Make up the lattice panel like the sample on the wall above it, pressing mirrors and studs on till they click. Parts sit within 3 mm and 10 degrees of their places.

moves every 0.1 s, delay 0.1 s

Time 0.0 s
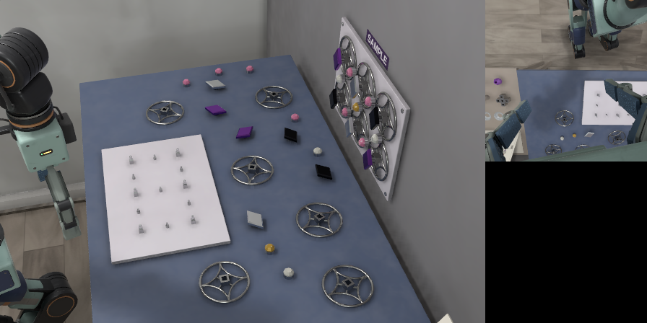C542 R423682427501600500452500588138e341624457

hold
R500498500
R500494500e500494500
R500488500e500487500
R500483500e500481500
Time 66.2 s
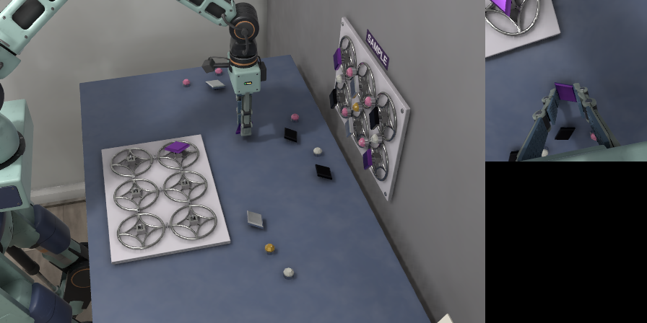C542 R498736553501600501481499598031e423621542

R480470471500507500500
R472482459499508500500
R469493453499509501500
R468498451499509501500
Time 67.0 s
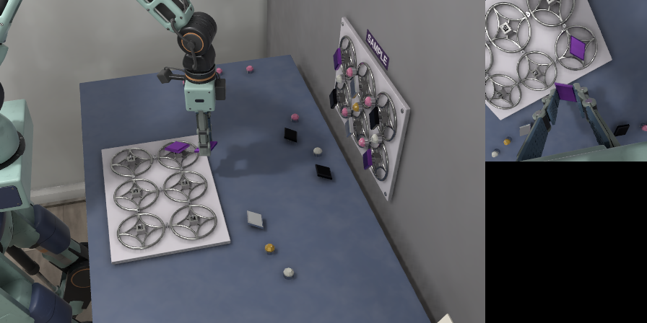C542 R473728516501600501506499600031e409598528

R468500452499508501500
R467500450499508500500
R468500452499508500500
R468500452500509501500
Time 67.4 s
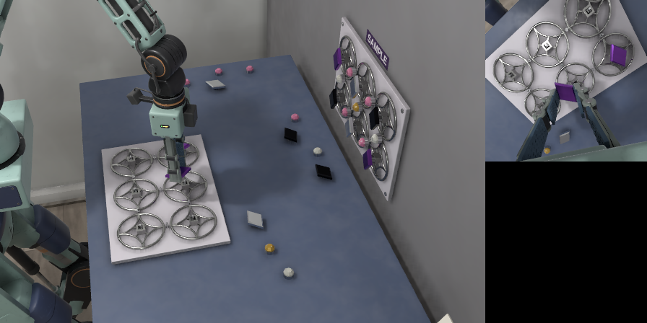C542 R459728495502600501518499598031e405591517

R468502451500509501500
R469504453499508501500
R474510461499507501500e508500485
R482516473499506501500
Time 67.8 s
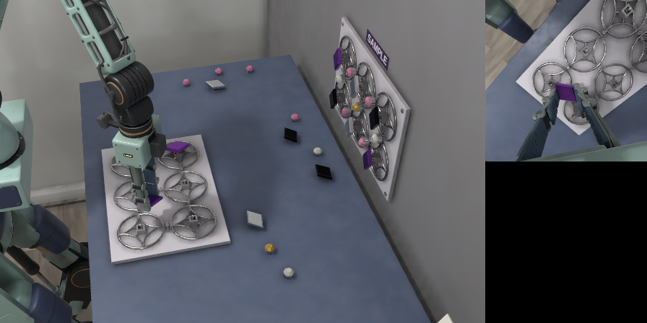C542 R446730476501600501530499595031e406588506

R491516486
R497511496499501500500
R500505500
hold
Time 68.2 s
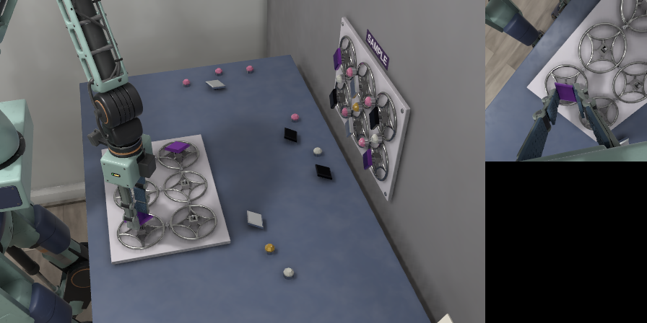C542 R443735472500600500533500594031e411590505

hold
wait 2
R500501500
R500503500500500500490
R500505500
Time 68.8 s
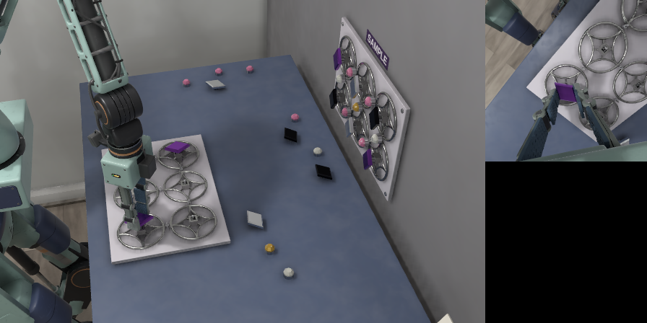C542 R443735472500600500533500594031e411591505

R500505500
R500503500
hold
hold
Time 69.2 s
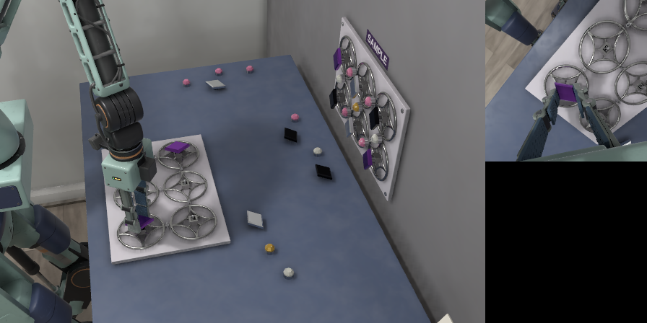C542 R443737472500600500533500594031e413591504

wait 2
R500506500
R500512500
R500509500
R500508500500500500500
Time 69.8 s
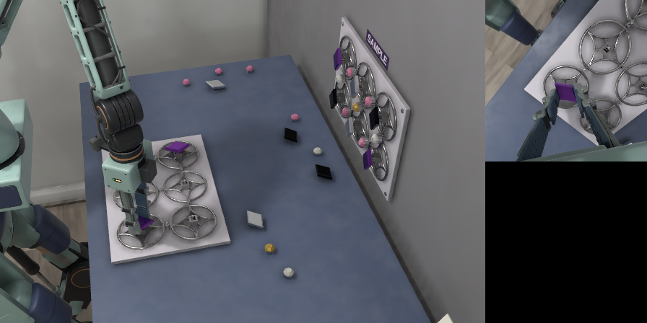C542 R443738472501600501533499594031e414592504

hold
hold
R500504500
R500500500
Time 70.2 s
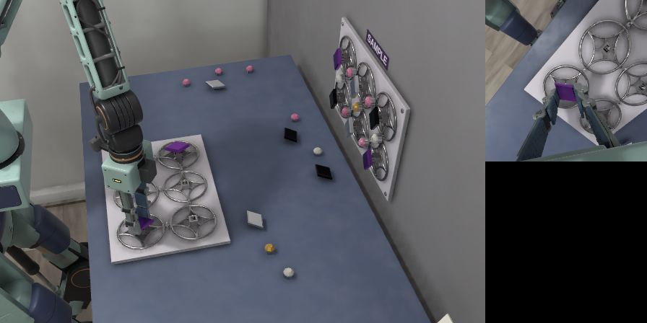C542 R443738472501600501533499594031e414592503

R500499500
hold
hold
R500499500500500500510
hold
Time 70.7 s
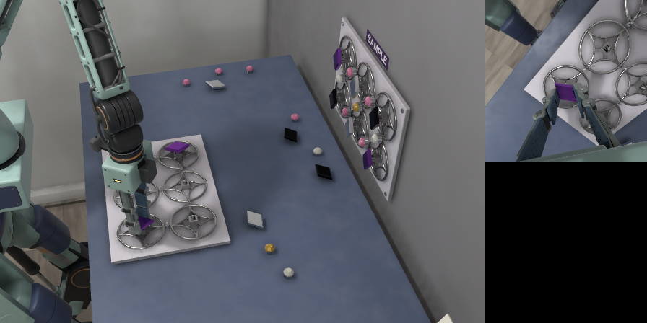C542 R444738472501600501533499594031e414592503

hold
hold
R500494500
R500484500
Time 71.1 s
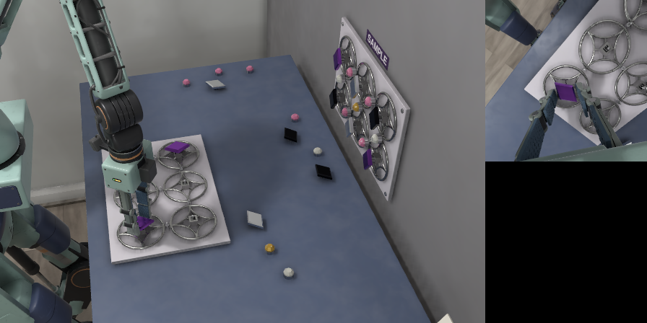C542 R443737472501600501533499594041e412591504

R510479501500500501507
R528481503500501502500
R545487506501501503500e517514519
R555494507501501503500
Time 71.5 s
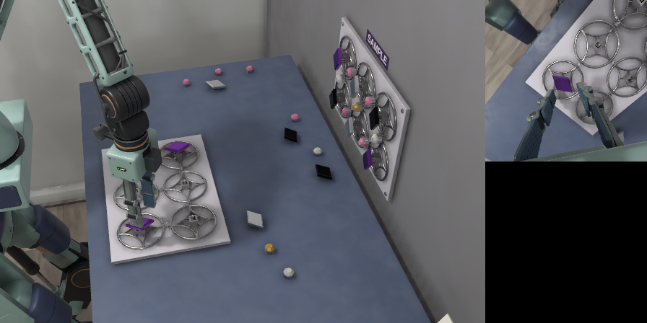C542 R451729473499600501534499594048e412592509

R559499507501501503500
R560501508501502503500
R560501508502502503500
R560501508502501502500e534534502
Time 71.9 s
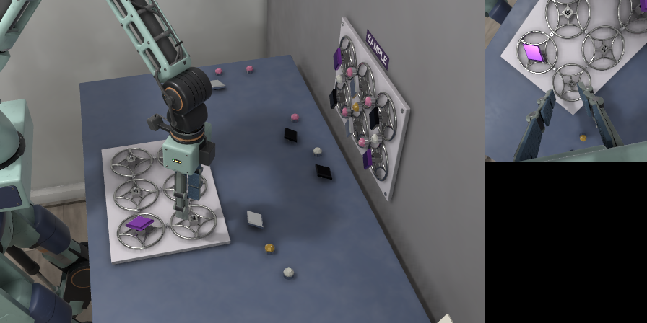C542 R476728476493600502536500593048e427605513

R559506507502501502500e535538500
R555514507501501502500
R544520506501501501500
R524523503501501500500
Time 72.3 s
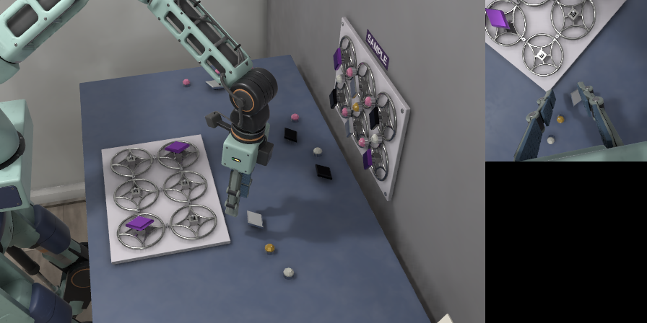C542 R501732480488599504537501593048e442622512

R509517501501501500500
R502508500
hold
hold
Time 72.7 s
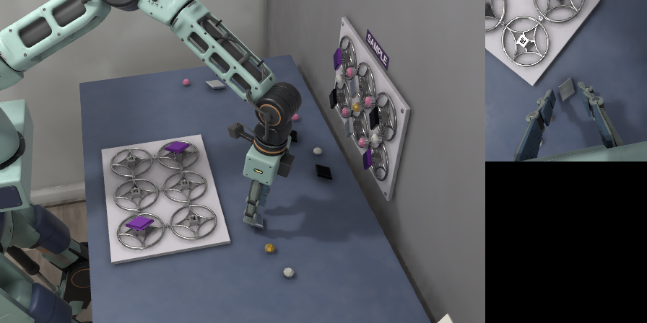C542 R505738480487599505538500593048e445626511

hold
R500504500
R500508500
R500512500
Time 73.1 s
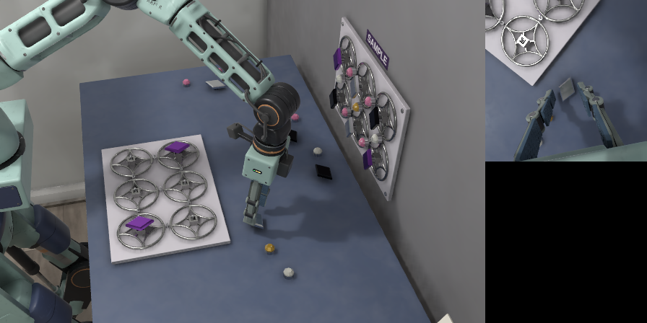C542 R504739480487599505538500593048e445627511

R501514500
R500510500
R500505500
R500502500
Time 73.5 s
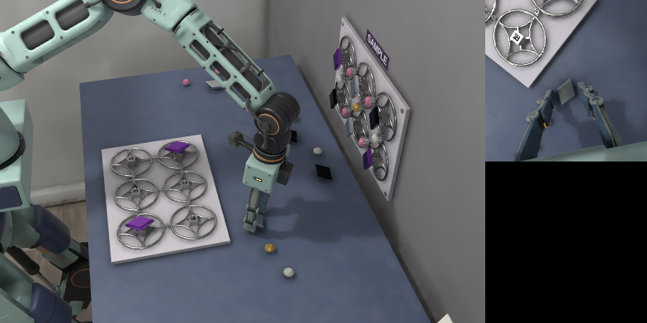C542 R505743480487599505538500593048e447629511

hold
hold
R500500500500500499481
hold
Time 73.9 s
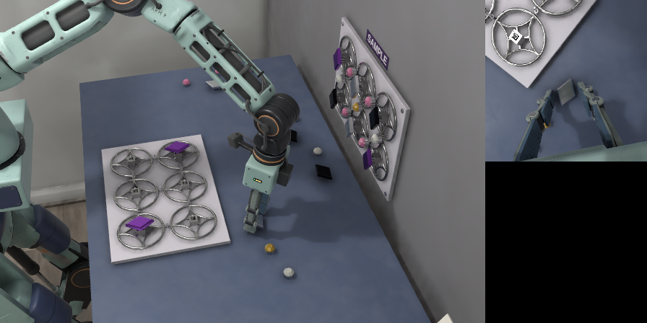C542 R505744480488599505538500593048e446629510

hold
hold
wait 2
R500500500500500500496
hold
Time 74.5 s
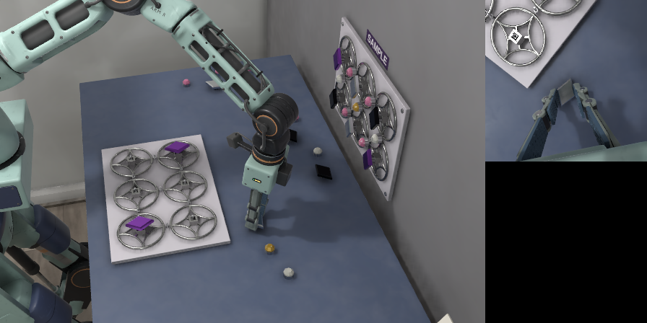C542 R505744480488599505538500593032e446629511

hold
hold
hold
R500491500
R499481500500499500500
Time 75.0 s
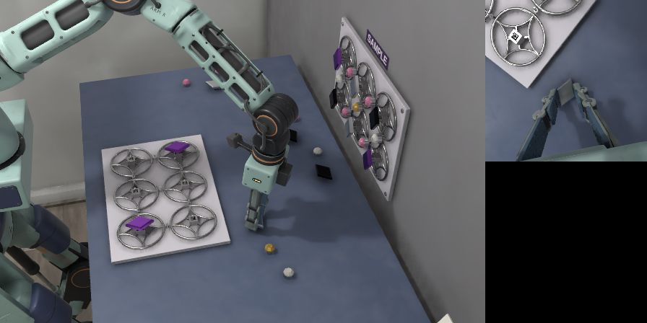C542 R505743480488599505538500593031e446628511

R493469502500491500500
R483464505500483501500e481473507
R468469510500478501500e473466512
R455482514500477501500e468464513
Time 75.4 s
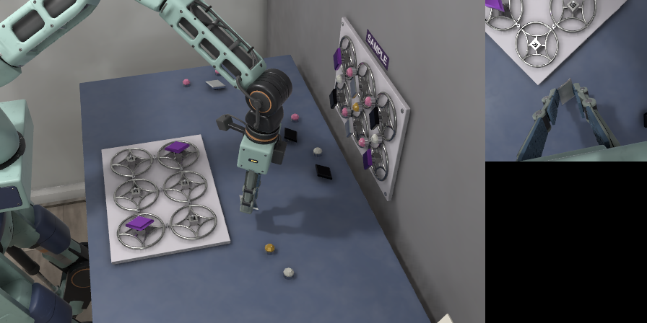C542 R497729482488599503517499599031e437616513

R449492515500477501500e465465511
R446498515500476501500e464469508
R446500515500476501500e464471505
R446500516500476501500
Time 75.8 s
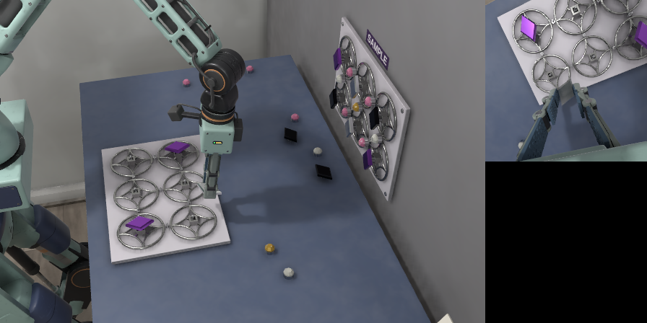C542 R474727489488599498481500598031e421601517

R447500516500476501500
R446501516500476501500
R446501516500476501500
R448503515500476501500
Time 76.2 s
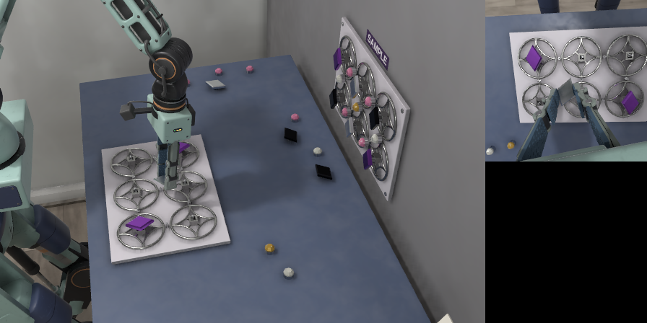C542 R451728496490599494448500585031e405590515

R458510512500479500500
R471516509500484500500
R485516505500491501500
R495511502
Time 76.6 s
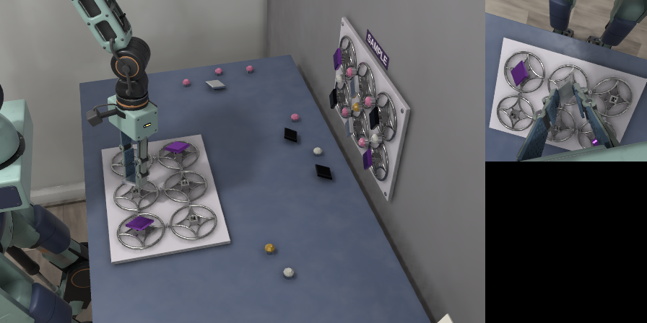C542 R438733500492599491429500570031e400588514

R500505500
hold
hold
R500500500
hold
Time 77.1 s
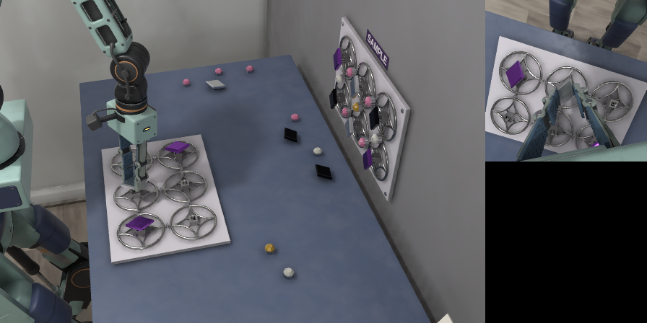C542 R438735500491599491429500570031e402589515

R500501500
R500503500500500500490
R500505500
R500505500
R500503500
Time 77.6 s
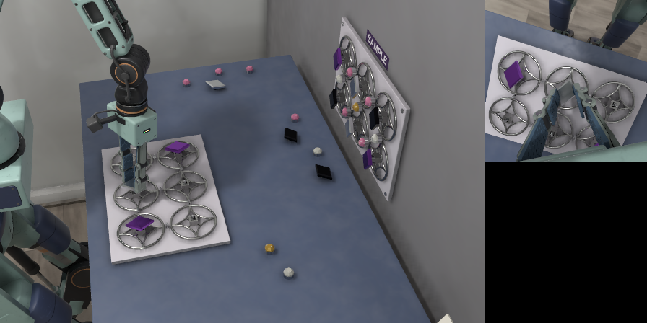C542 R438736500491599491429500570031e403590515

hold
hold
R500506500
R500511500
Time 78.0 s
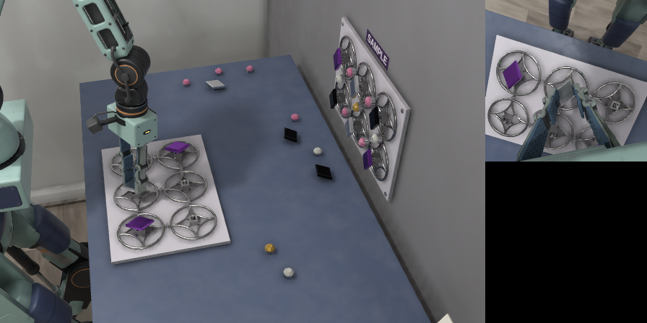C542 R438738500491599491429500570031e405590516

R500509500
R500509500500500500500
hold
hold
R500504500e501502504
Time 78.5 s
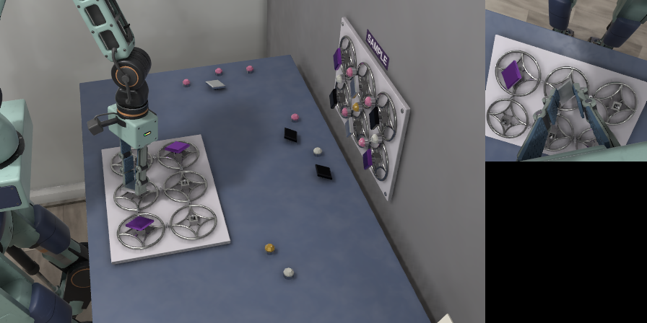C542 R438738500491599491429500570031e405591516

R500500500
R500499500
hold
hold
